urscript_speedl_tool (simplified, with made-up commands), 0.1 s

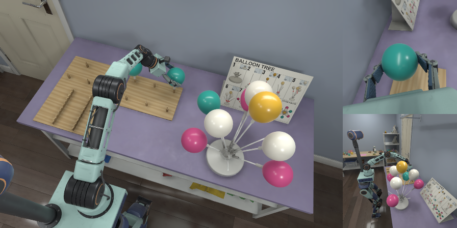R 79 1067 834, 68 72 10, 15 0 -99, 97. Base. Camera 1225, 4 87 49, 100 -5 0

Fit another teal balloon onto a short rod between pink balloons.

speedl(in_tool([0.091, 0.000, -0.095, 0.00, 0.00, 0.00]), a=5)
rq_move(87)
set_base([0.000, 0.000, 0.00])
